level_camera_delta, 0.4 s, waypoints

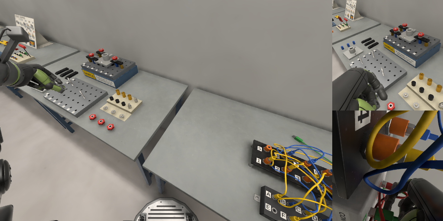R 747 533 38, 79 42 -44, 49 -1 87, 4, tips 18 33 106, 24 59 109, 6 45 63, -11 44 56, -22 42 51. L -364 280 365, 36 89 30, 65 0 -76, 11, tips 17 -29 106, 17 -66 107, 7 -44 74, -10 -40 66, -21 -39 59. Base. Head 0 48. Camera 619, 0 74 67, 100 0 0

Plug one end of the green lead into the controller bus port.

R499503497499500500496t502516492i498483489m500500501r500500500l501500500 L500500500500500500501t499500500m500500500r500500499l499500500 E500500
